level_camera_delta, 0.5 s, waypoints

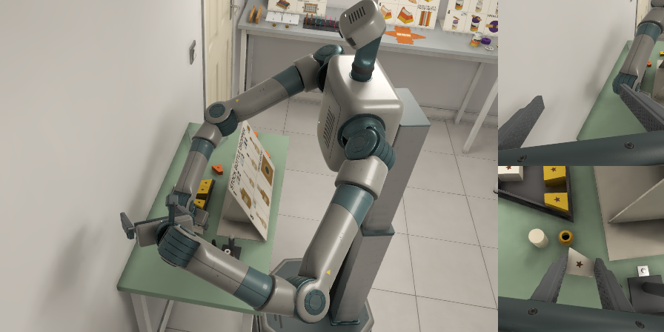R -124 1290 1081, 17 89 42, 93 0 -37, 46. L -217 891 782, -41 48 78, 91 12 40, 128. Base. Camera 1350, 3 67 74, 100 -5 0

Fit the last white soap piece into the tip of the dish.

R516495528500578500494 B500500500
